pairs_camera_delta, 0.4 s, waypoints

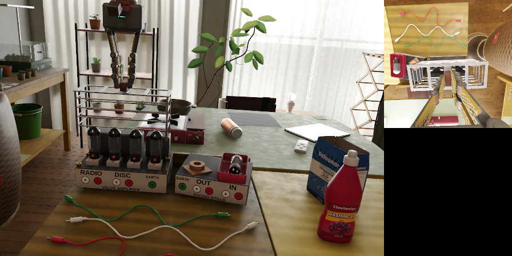R -170 -121 822, -6 95 30, -100 -6 1, 17. Base. Camera 445, 6 -95 -31

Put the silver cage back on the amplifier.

position x=-2 y=+30 z=+11 rotation rx=+0.6 ry=+0.5 rz=+0.3 grip=-17 | base forward=+0 left=+0 turn_left=+0.0
